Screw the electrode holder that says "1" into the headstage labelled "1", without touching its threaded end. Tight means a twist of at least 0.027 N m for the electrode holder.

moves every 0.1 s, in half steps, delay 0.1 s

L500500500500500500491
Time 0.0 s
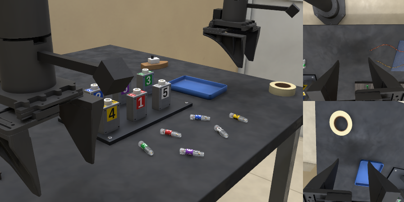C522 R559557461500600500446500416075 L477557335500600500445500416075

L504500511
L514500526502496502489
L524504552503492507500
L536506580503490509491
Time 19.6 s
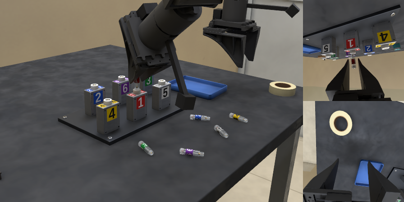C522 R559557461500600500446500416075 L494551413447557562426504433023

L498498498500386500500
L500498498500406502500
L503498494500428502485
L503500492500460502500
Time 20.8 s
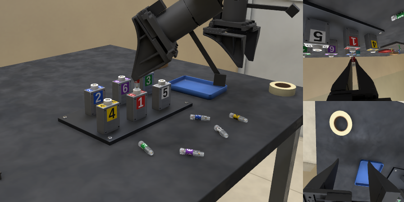C522 R559557461500600500445500416075 L492550413420557517482504402009

L511500510500626502500
L513500508500628502500
L515500506500630502500
L516500502500628502500
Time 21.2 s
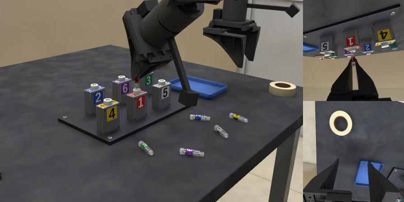C522 R559557461500600500446500416075 L493550414457557570416503446009

L514500500500628502500
L511500496500624502500
L509498493498616500500
L507496495500596500500
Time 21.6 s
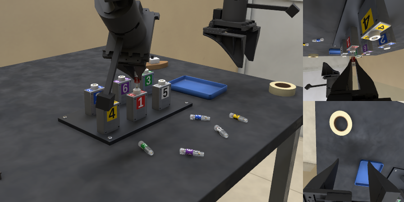C522 R559557461500600500446500416075 L496551414525558578404501530009

L505496495500572500514
L503494494500542498500
hold
L507498497
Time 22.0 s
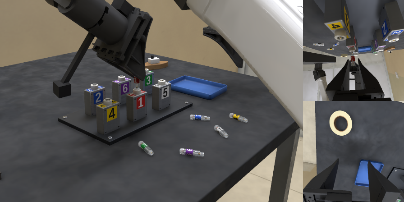C522 R559557461500600500446500416075 L496550413560558555432501573023

hold
hold
hold
L500504502500480500500
L497506504500456498500
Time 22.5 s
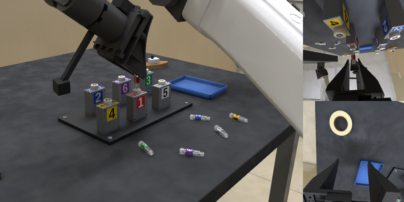C522 R559557461500600500446500416075 L497550413561558554433501574023

L496500499500428498500
L495492505502410500500
L497488506504396501500
L497490504504392499500
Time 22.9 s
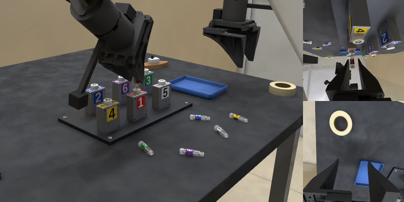C522 R559557461500600500446500416075 L495552414533558575408502539023

L494492501505388497500
L490494498503388496500
L490494496502388498500
L493492495504390501500
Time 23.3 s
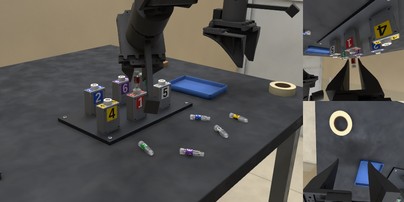C522 R559557461500600500446500416075 L494551415473557578406504465023

L495492495504392501500
L494496499502398500500
L498500500502416500500
L501502496500438500485
